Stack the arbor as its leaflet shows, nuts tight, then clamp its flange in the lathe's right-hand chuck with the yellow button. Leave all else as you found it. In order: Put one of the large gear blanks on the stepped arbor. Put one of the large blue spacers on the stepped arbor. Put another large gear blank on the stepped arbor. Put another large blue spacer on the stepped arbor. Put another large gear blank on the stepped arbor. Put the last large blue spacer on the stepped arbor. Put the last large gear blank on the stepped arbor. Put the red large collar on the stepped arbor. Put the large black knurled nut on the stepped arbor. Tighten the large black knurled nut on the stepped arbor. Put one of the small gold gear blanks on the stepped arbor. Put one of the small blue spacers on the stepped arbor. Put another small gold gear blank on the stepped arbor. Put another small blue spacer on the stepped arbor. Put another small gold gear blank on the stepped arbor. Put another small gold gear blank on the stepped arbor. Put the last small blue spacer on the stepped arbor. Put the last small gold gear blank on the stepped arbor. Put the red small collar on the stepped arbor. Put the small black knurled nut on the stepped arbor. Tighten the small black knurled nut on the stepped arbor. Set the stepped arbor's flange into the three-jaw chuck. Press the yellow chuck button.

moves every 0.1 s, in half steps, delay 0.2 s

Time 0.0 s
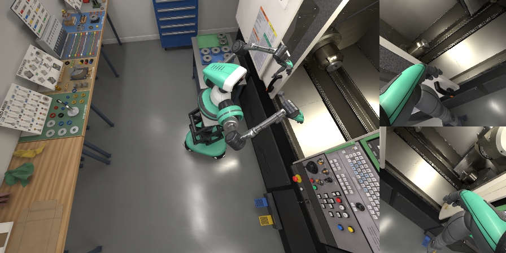C565 R638711355500600499597500523096t515488623i521606624m504606625r487607622l472604602e562724328 L654715445500600500402500478096t515512623i521394624m504394625r487393622l472396602e588706503

hold
B496500500
B487501500
B474503500
B461504500
B450505500
B442505500
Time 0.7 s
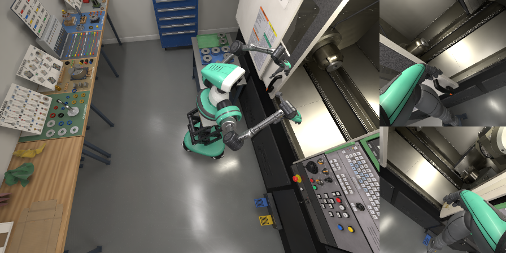C565 R632712355499600499597501523096t515488623i521606624m504606625r487607622l472604602e557724327 L648716444499600500402499478096t515512623i521394624m504394625r487393622l472396602e583706503

B436506500
L500500500 B434506500
B435506500
B440505500
B446505500
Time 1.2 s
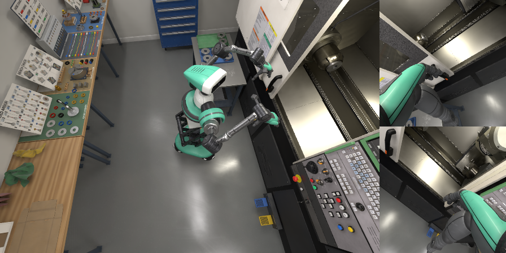C565 R599711350500600499597500523096t515488623i521606624m504606625r487607622l472604602e527724323 L615715440500600500402500478096t515512623i521394624m504394625r487393622l472396602e553706499

B456504500
B468503500
B482502500
hold
B499500503
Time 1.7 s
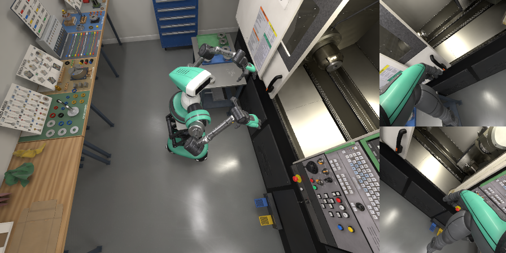C565 R576711347500600499597500523096t515488623i521606624m504606625r487607622l472604602e502724320 L592715437500600500402501478096t515512623i521394624m504394625r487393622l472396602e528706495

B500501507
B499502512
B499502515
B498503520
B498504524
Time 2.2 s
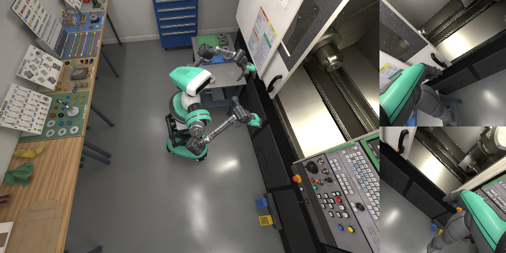C565 R578712349500600499597501525096t515488623i521606624m504606625r487607622l472604602e502724321 L592716439500600500403500477096t515512623i521394624m504394625r487393622l472396602e525706496

B498504528
B498504531
B497505536
B497506540
B496507543
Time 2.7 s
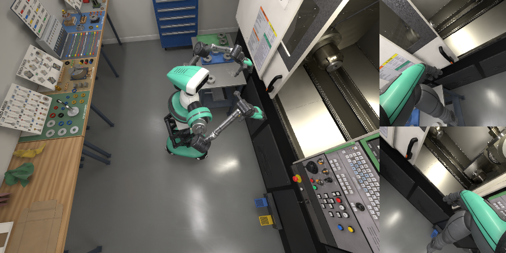C565 R584711361500600499594500534096t515488623i521606624m504606625r487607622l472604602e510724324 L589715451500600500406500467096t515512623i521394624m504394625r487393622l472396602e517706501

B496507546
B496507551
B496508554
B495509557
B494509560
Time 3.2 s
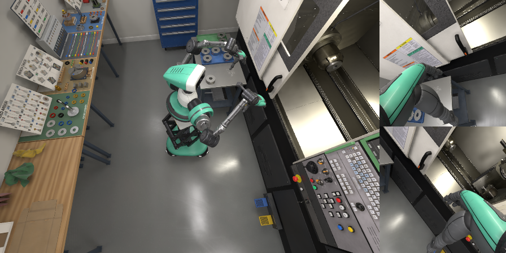C565 R590711379500600499588500548096t515488623i521606624m504606625r487607622l472604602e524724332 L581715469500600500412500453096t515512623i521394624m504394625r487393622l472396602e503706508

B494509564
B494510567
B494510570
B493510572
B493510575
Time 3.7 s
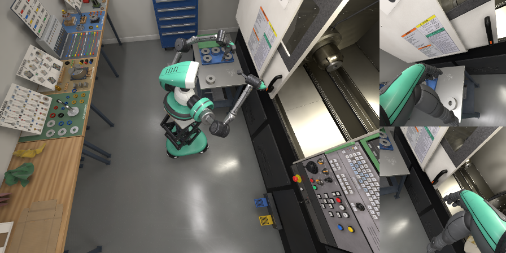C565 R595711410500600499574500568096t515488623i521606624m504606625r487607622l472604602e541724347 L565715495500600500426500433096t515512623i521394624m504394625r487393622l472396602e481706514

R498498498 B493511577
B493512580
B493512581
B493512583
B492512585
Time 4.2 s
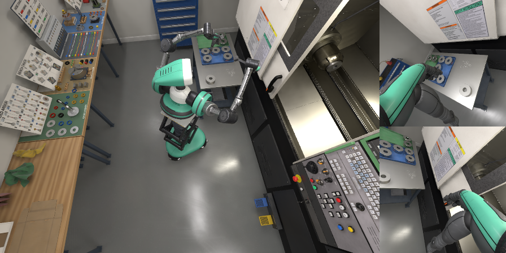C565 R591711445500600499552500585096t515488623i521606624m504606625r487607622l472604602e556724369 L539715519500600500447500415096t515512623i521394624m504394625r487393622l472396602e454706514

B492513587
B492513588
B492513590
B491513591
B492513591
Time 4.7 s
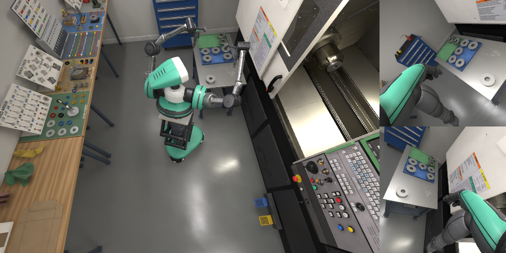C565 R578711478501600499527500596096t515488623i521606624m504606625r487607622l472604602e565724399 L507715535500600500472500404096t515512623i521394624m504394625r487393622l472396602e424706506

B492513591
B492513592
B491513593
B491513593
B491513593
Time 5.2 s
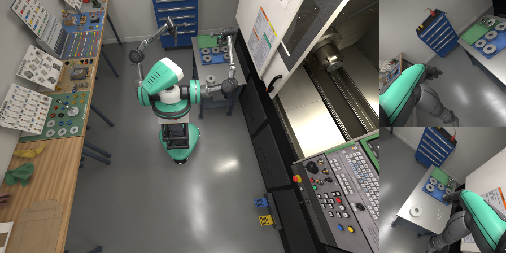C565 R551711511501600500494501600096t515488623i521606624m504606625r487607622l472604602e565724432 L466715542500600500505500400096t515512623i521394624m504394625r487393622l472396602e397706487

B492513592
B492513592
B492513591
B492513591
B492513589
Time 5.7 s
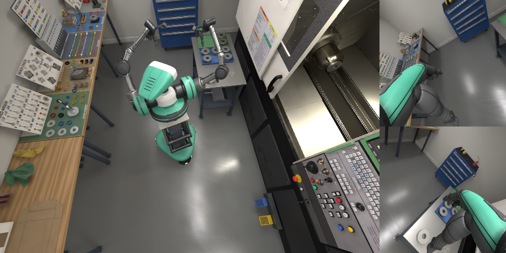C565 R511711535501600500459500591096t515488623i521606624m504606625r487607622l472604602e554724463 L420715534500600500540500408096t515512623i521394624m504394625r487393622l472396602e377706461

B492513588
B492513587
B492512585
B492512583
B493512581
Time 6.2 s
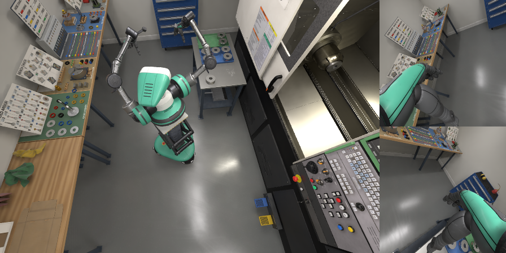C565 R474711543501600500435500576096t515488623i521606624m504606625r487607622l472604602e534724489 L388715515500600500565500424096t515512623i521394624m504394625r487393622l472396602e367706430

B493512580
B493511577
B493511575
B494510572
B494510570
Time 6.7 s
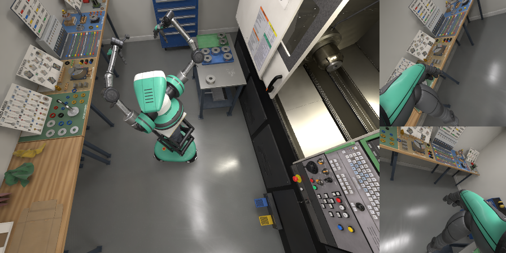C565 R437711540501600500416501554096t515488623i521606624m504606625r487607622l472604602e510724505 L362715489500600500584500445096t515512623i521394624m504394625r487393622l472396602e366706401

B494510566
B494510563
B495509560
B495508558
B495507554
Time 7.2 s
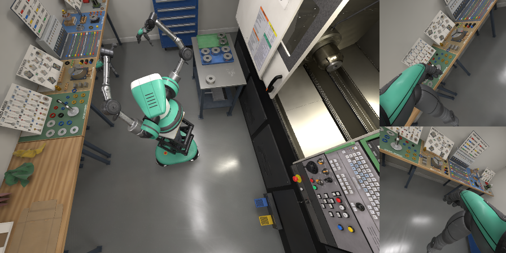C565 R405711527501600501404500529096t515488623i521606624m504606625r487607622l472604602e486724513 L346715458500600500595500470096t515512623i521394624m504394625r487393622l472396602e373706377

B495507550
B496507547
B497507543
B497506539
B497505535
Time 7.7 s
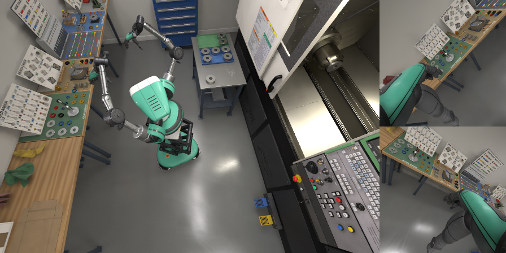C565 R387711516501600501401500513096t515488623i521606624m504606625r487607622l472604602e467724515 L341715438500600500599500486096t515512623i521394624m504394625r487393622l472396602e382706360

B497504532
B498504528
B498504524
B498503519
B499502515
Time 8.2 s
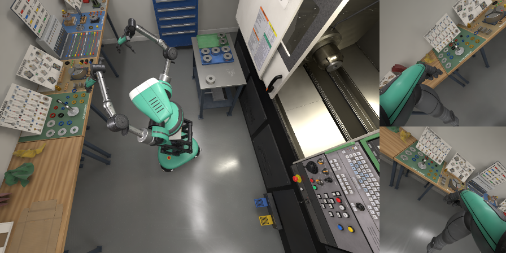C565 R374711504500600501400500500096t515488623i521606624m504606625r487607622l472604602e455724514 L339715421500600500600500499096t515512623i521394624m504394625r487393622l472396602e389706350

B499502511
B499501507
hold
hold
hold
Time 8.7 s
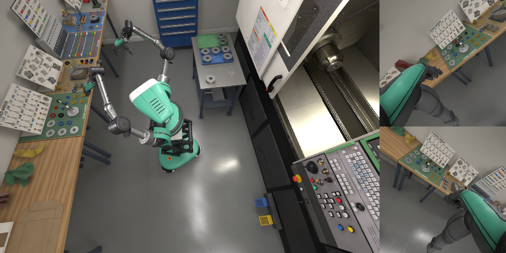C565 R370711500500600501400500495096t515488623i521606624m504606625r487607622l472604602e450724513 L338715415500600500600500504096t515512623i521394624m504394625r487393622l472396602e393706346

hold
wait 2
E501502
E513516
E534542
E562576
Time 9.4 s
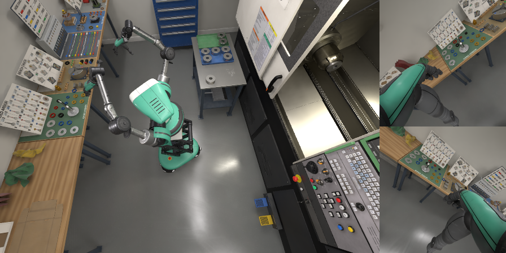C565 R370711500500600501400500495096t515488623i521606624m504606625r487607622l472604602e450724514 L339715415500600500600500504096t515512623i521394624m504394625r487393622l472396602e393706346

E588609
E608635
E619649
E620651
E611639
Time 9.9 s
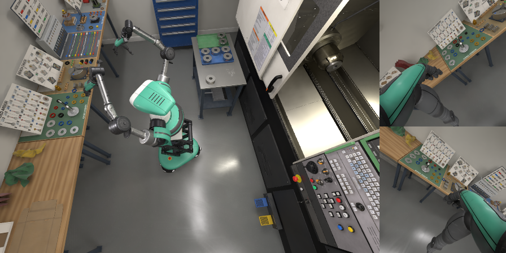C565 R370711500500600501400500495096t515488623i521606624m504606625r487607622l472604602e450724514 L339715415500600500600500504096t515512623i521394624m504394625r487393622l472396602e393706346

E593616
E567583
hold
hold
hold
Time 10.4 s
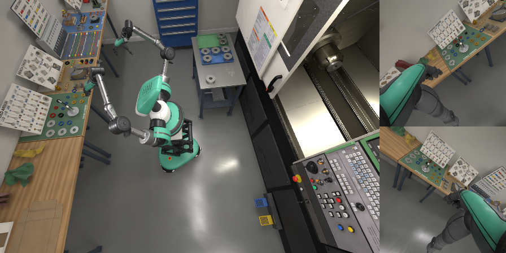C565 R370711500500600501400500495096t515488623i521606624m504606625r487607622l472604602e450724514 L338715415500600500600500504096t515512623i521394624m504394625r487393622l472396602e393706346

hold
hold
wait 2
R500498500 L500498500
R502490500e496498508 L502490500e490500502
R504478500e491490514 L504478500e482498503
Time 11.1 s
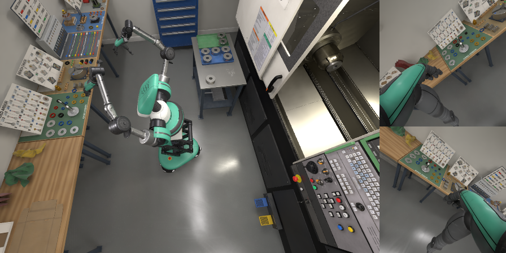C565 R370711500500600501400500495096t515488623i521606624m504606625r487607622l472604602e450724514 L338715415500600500600500504096t515512623i521394624m504394625r487393622l472396602e393706346

R504466500e493476514 L504464500e482488503
R504458500e496464512 L504456500e486480507
R504448500500500502500e498454508 L504448500500500502500e490472512
R502444498e496450504 L502446500e493470516
R500450500e498452502 L500450498e495470514
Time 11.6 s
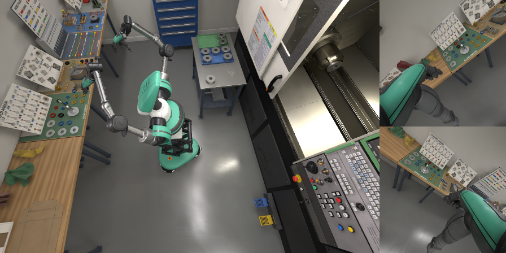C565 R371703500500600501400500495096t515488623i521606624m504606625r487607622l472604602e448719516 L339707415500600500600500504096t515512623i521394624m504394625r487393622l472396602e389704347

R498460500e500458504 L498460498e498470508
R498460500e502458504 L496462500e498470508
R500460500e502458504 L498462500e498468506
R500458500e502456504 L500460500e500466508
R500460498e500458504 L500460500e500466506
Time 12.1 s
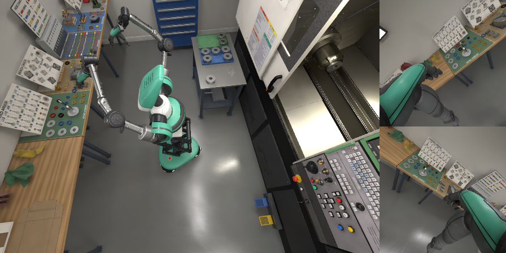C565 R371691500499600501400499495096t515488623i521606624m504606625r487607622l472604602e448707516 L339695415499600500600501504096t515512623i521394624m504394625r487393622l472396602e389696350

R500458498e500456502 L500458500e500466508
R498460500e502458502 L498460500e498468508
R498460500e500456502 L498460500e498468508
R498462500e500458504 L498462500500500498500e498468506
R500458500e500456502 L500460500e498466506
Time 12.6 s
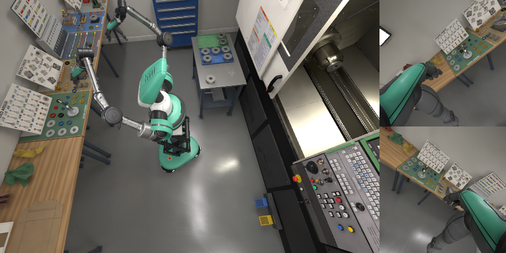C565 R371680500499600501400499495096t515488623i521606624m504606625r487607622l472604602e448696517 L339684415499600500600501504096t515512623i521394624m504394625r487393622l472396602e388687352

R500458500500500500500e500456502 L500460500e496468506
R498460500e498458504 L500460498e496468506
R498460500e498458504 L498460498e496468508
R498460500e498458504 L496460500e496470510
R498462500500500498500e496460504 L498464500e492472508
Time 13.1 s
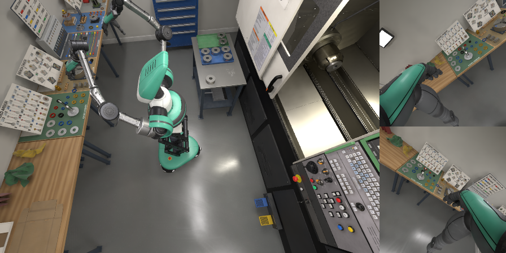C565 R371670500500600501400500495096t515488623i521606624m504606625r487607622l472604602e448685517 L339674415500600500600500504096t515512623i521394624m504394625r487393622l472396602e388679353

R498470500e496468508 L498470500e490474502
R500480500e498480510 L500480500e490480498
R500492500e498492508
R500498500 L500500500
hold
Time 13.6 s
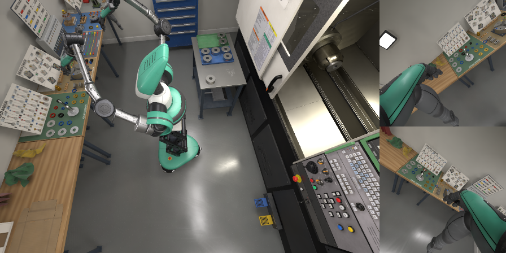C565 R370662500500600501400501495096t515488623i521606624m504606625r487607622l472604602e447676519 L339666415500600500600500504096t515512623i521394624m504394625r487393622l472396602e386672354

hold
hold
R494510512498500500500 L498508498500506496500e500500492
R485526529494498500500 L492520496502514490500e495504482
R474548545490494498500 L484534491505524486500e487512469
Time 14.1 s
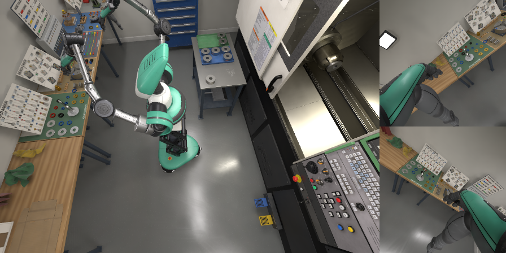C565 R370662501501600501400501495096t515488623i521606624m504606625r487607622l472604602e447676519 L338666415500600500600500503096t515512623i521394624m504394625r487393622l472396602e385672354

R464566555490492498500 L478546491507530482500e483520461
R456586560488490496500 L473556483509534480500e482526449
R452598556488490496500 L471560477511536480500e484530443
R450608548486490495500 L469562469515536483500e482538439
R453614536488488494500 L471566463517534485500e480552441
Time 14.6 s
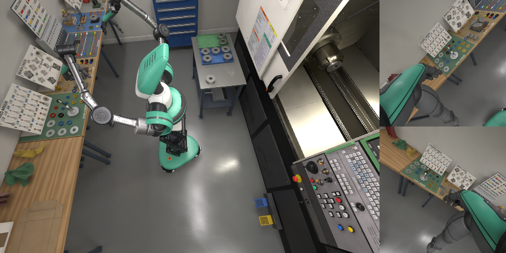C565 R362678513503600492401502489096t515488623i521606624m504606625r487607622l472604602e442688526 L334678413515599503597486479096t515512623i521394624m504394625r487393622l472396602e382676345

R453616524488486494500 L470568457519532487500e480560441
R452622512488486494500 L470570453518528489500e482568445
R450624500488486494500 L468574449518526491500e488572444
R454628490488486494500 L470580445520524491500
R459626478488486494500e488566488 L472582439520520493500
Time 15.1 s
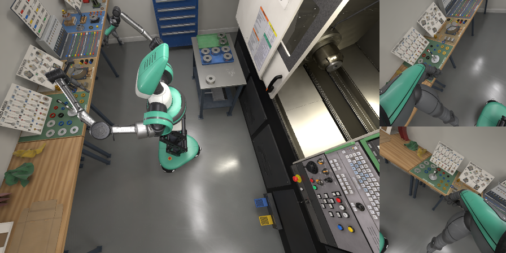C565 R351705520509598481403505478096t515488623i521606624m504606625r487607622l472604602e428716530 L328693404527596510586481452096t515512623i521394624m504394625r487393622l472396602e378689330

R461626467488484494500e496554488 L474586435520516495500
R464622455490482494500e496528494 L479592431520512497500e514586444
R464620443488482496500e485556479 L483596427520510497500e522584445
R467616431488482496500 L487602423518508499500
R467614419488480498500 L491606420516506501500
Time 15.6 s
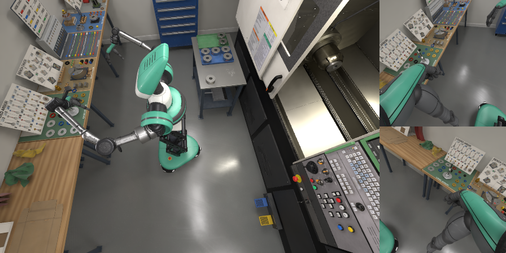C565 R339741512519594473408508462096t515488623i521606624m504606625r487607622l472604602e423733526 L321718387536591523574488434096t515512623i521394624m504394625r487393622l472396602e378710316

R471608409488480498500 L497612416514502501500
R476602399488478498500 L507614412512500500500
R482592389488478498500 L517618409510498500500
R486584383488478500500 L526620407508496500500e572546443
R490572384490480502500 L536622405506496500500e580536443
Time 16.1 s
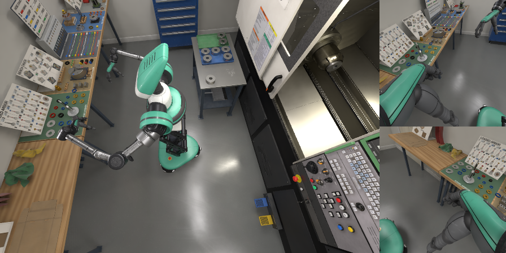C565 R332767492528590467416506447096t515488623i521606624m504606625r487607622l472604602e417749518 L319743369536587533572496431096t515512623i521394624m504394625r487393622l472396602e390729300

R494560394490482502500 L544620404504494502500e580526447
R499542414492484502500 L550612408500494502500
R500526436494488502500 L551598418498494500500
R499512466 L546576436498494500500
R500504490 L536554453498496500500
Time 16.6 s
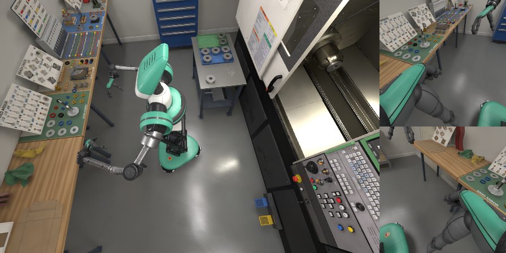C565 R330785463535587465428501431096t515488623i521606624m504606625r487607622l472604602e411760507 L330776342533586539576501435096t515512623i521394624m504394625r487393622l472396602e410738286

L521526477
L508508492
L500500500
hold
hold
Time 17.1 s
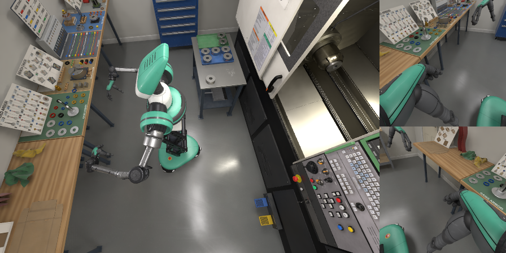C565 R330786460535587464428500430096t515488623i521606624m504606625r487607622l472604602e410762505 L336786334532587539577500436096t515512623i521394624m504394625r487393622l472396602e420738282

Ri499500500m500493500r500499500
Ri497500500m500467494r500480501l501492504
Ri495500500m501444473r501448487l503463506
Ri495500500m502448456r502436457l507439486
Rm502470460r502456447l507444457
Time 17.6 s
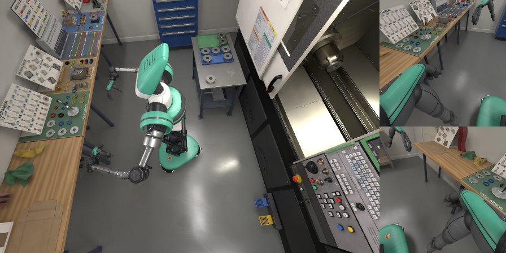C565 R330786460535587464428500430093t515488623i519606624m504586623r487595623l472600605e410762505 L336786334532586539577500436096t515512623i521394624m504394625r487393622l472396602e420738282

Rm501491477r502484459l505472452
Rm501498492r501498485l501496470
Rm500499494r500500498l500501493
Rm500500496r500500498l500500498
Rr500500498 Lm500502500
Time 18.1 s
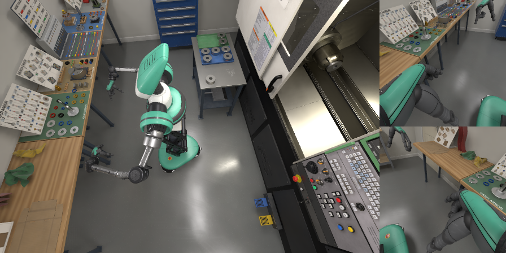C565 R330786460535587464428500430072t515488623i515605624m506544578r490539569l479539561e410762505 L336786334532586539577500436096t515512623i521394624m504394625r487393622l472396602e420738282

Li498500500m500519499r500511501l500502501
Rr500500498l500500499 Li496500500m500544485r500542494l502524507
Li495500500m502556462r502564467l506554496
Lm502543456r503553447l507562468
Li498500500m502519467r502525453l504540454
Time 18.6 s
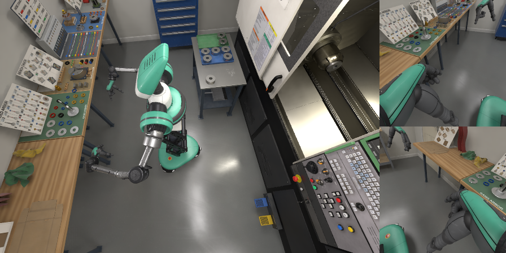C565 R330786460535587464428500430072t515488623i515605624m506544575r490540567l479539560e410762505 L336786334532586539577500436087t515512623i518395624m504426618r487420621l473409608e420738282

Lm501505486r501504475l502513464
Lm500501493
Lm500500495r500500498
Lr500500498l501500498
Lm500500499 B501499500
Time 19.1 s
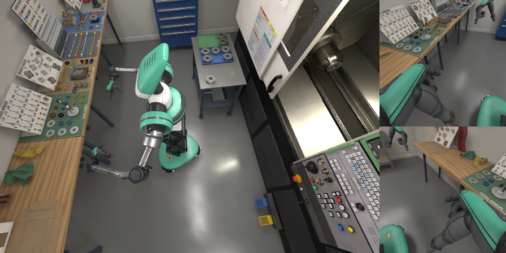C565 R330786460535587464428500430072t515488623i515605624m506544575r490540566l479539560e410762505 L336786334532586539577500436072t515512623i516395624m506457577r490460568l479461563e420738282

Ll500500498 B504498501
Ll500500498 B507497501
B511495501
R496502500 B514493501
Ll500500499 B517492501
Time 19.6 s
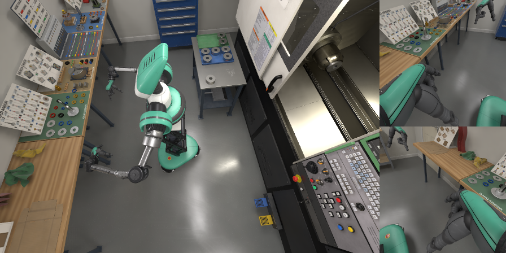C565 R328786460534587464428500430072t515488623i515605624m506544575r490540566l479539560e408762505 L335786335532587539577500437072t515512623i516395624m506456575r490460566l479461561e418738283

B519491501
B523489502
B526488503
B528486503
B531485503
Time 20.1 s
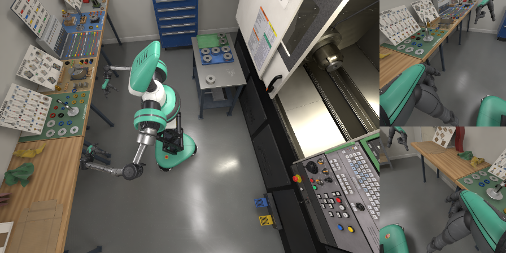C565 R317786464535587465429500430072t515488623i515605624m506544575r490540566l479539560e399762509 L325786338532587539578500437072t515512623i516395624m506456575r490460566l478461560e410738286

B534484503
B536483503
B537482503
B539481503
B541480503
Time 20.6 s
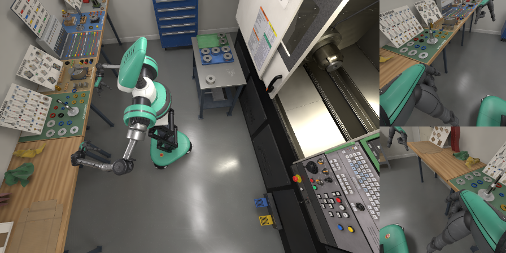C565 R301786469535587465430500429072t515488623i515605624m506544575r490540566l479539560e381762516 L310786344531586539578500438072t515512623i516395624m506456575r490460566l478461560e394738293

B543479504
B544479504
B545479504
B546478504
B547478504
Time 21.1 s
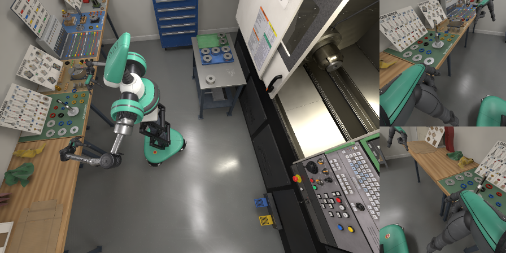C565 R276786478536587465431500428072t515488623i515605624m506544575r490540566l479539560e358762524 L286786352531586540579500439072t515512623i516395624m506456575r490460566l478461560e374738302

B548477504
B548477504
B547477504
B547478504
B547478504
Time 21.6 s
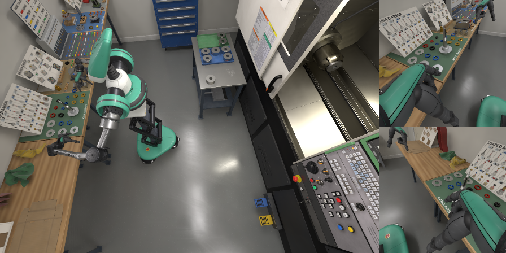C565 R253786485536587466432500427072t515488623i515605624m506544575r490540566l479539560e331762534 L265786360530586540580500440072t515512623i516395624m506456575r490460566l478461560e350738311

B546478504
B545479504
B544479504
B542480504
B541480504
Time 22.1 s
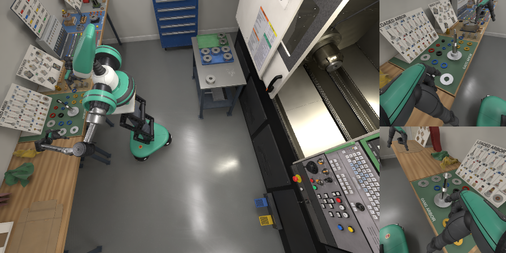C565 R227786492537587466433500426072t515488623i515605624m506544575r490540566l479539560e305762542 L241786367530586541581500441072t515512623i516395624m506456575r490460566l478461560e327738320

B539481503
B537482503
B535484503
B533484503
B530485503
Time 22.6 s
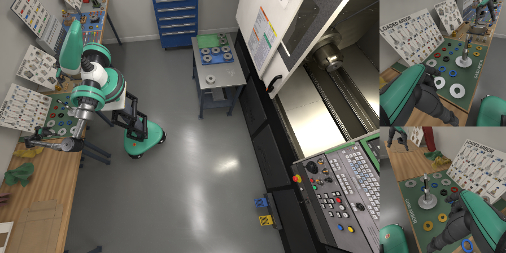C565 R204786499537587467434500425072t515488623i515605624m506544575r490540566l479539560e282762549 L220786374529586541582500442072t515512623i516395624m506456575r490460566l478461560e307738328

B528487503
B525488502
B522489501
B519491502
B516493502
